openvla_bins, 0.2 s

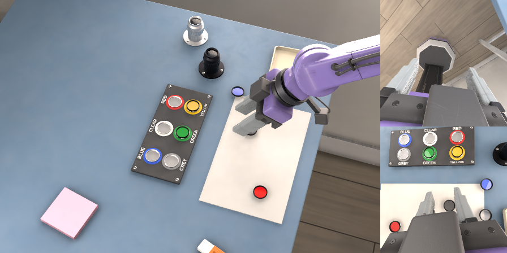R 103 -15 1237, -55 39 74, 14 -83 54, 40. L 369 187 955, 1 55 84, -36 -78 51, 94. Camera 1077, -1 -55 -84

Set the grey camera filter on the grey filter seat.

133 129 130 128 127 126 109 128 128 128 128 128 128 255
